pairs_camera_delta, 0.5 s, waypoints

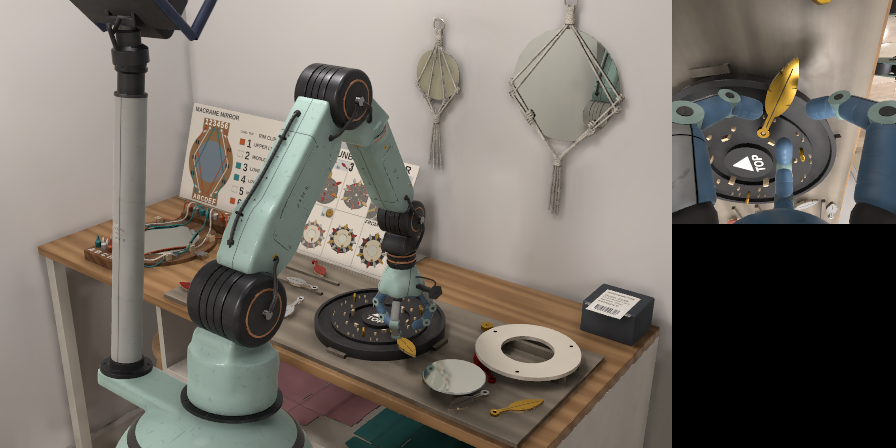R 136 220 1764, 3 94 34, -97 11 -21, 45, tips 0 -30 132, 26 15 133, -26 15 132. Base. Camera 950, -2 -92 -38

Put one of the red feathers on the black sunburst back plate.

position x=-1 y=-36 z=-13 rotation rx=+1.6 ry=-0.3 rz=+0.7 grip=+1 thumb thumb_x=+0 thumb_y=+0 thumb_z=+0 index index_x=+0 index_y=+0 index_z=+0 middle middle_x=+0 middle_y=+0 middle_z=+0 | base forward=+0 left=+0 turn_left=+0.0
